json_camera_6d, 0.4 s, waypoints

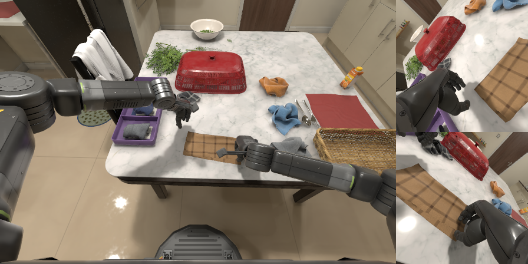R 162 91 701, 0 56 83, 7 -82 56, 25, tips 15 27 124, 21 67 125, 4 67 125, -13 67 122, -28 69 109. L -62 -40 724, -5 69 72, -42 64 -65, 34, tips 15 -22 124, 21 -72 126, 4 -72 125, -13 -72 121, -28 -73 110. Base. Head 0 52. Camera 641, 0 -60 -80
{"right": {"position": [0.162, 0.091, 0.701], "rotation": [-0.998, -0.056, 0.043, 0.070, -0.824, 0.562], "gripper": 0.025, "thumb": [0.015, 0.027, 0.124], "index": [0.021, 0.067, 0.125], "middle": [0.004, 0.067, 0.125], "ring": [-0.013, 0.067, 0.122], "little": [-0.028, 0.069, 0.109]}, "left": {"position": [-0.062, -0.040, 0.724], "rotation": [0.906, 0.335, -0.258, -0.420, 0.637, -0.647], "gripper": 0.034, "thumb": [0.015, -0.022, 0.124], "index": [0.021, -0.072, 0.126], "middle": [0.004, -0.072, 0.125], "ring": [-0.013, -0.072, 0.121], "little": [-0.028, -0.073, 0.110]}, "base": [0.000, 0.000, 0.000], "head": [0.001, 0.906]}

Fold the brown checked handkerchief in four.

{"right": {"position": [0.163, 0.084, 0.705], "rotation": [-0.992, -0.096, 0.081, 0.126, -0.819, 0.560], "gripper": 0.037, "thumb": [0.015, 0.020, 0.124], "index": [0.021, 0.074, 0.125], "middle": [0.004, 0.074, 0.125], "ring": [-0.013, 0.074, 0.122], "little": [-0.027, 0.077, 0.109]}, "left": {"position": [-0.061, -0.040, 0.725], "rotation": [0.910, 0.333, -0.248, -0.412, 0.639, -0.650], "gripper": 0.034, "thumb": [0.015, -0.022, 0.124], "index": [0.021, -0.072, 0.126], "middle": [0.004, -0.072, 0.125], "ring": [-0.013, -0.072, 0.121], "little": [-0.028, -0.073, 0.110]}, "base": [0.001, 0.000, 0.000], "head": [-0.001, 0.904]}
